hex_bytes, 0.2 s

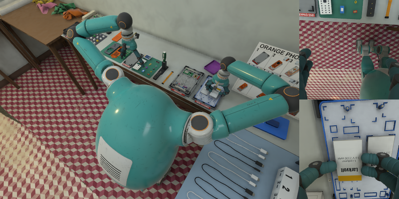R 351 809 592, 0 100 0, -81 0 59, 37, tips 0 -28 130, 12 26 130, -12 26 130. L -140 628 713, 0 100 0, 80 0 -59, 126, tips 0 75 145, 12 -74 147, -12 -74 147. Base. Camera 827, -5 82 57, 100 6 0

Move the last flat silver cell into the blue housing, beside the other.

8027E8821800800800D2C800800800800800800800800800800800800800800800000800800800800800800800800800800800800
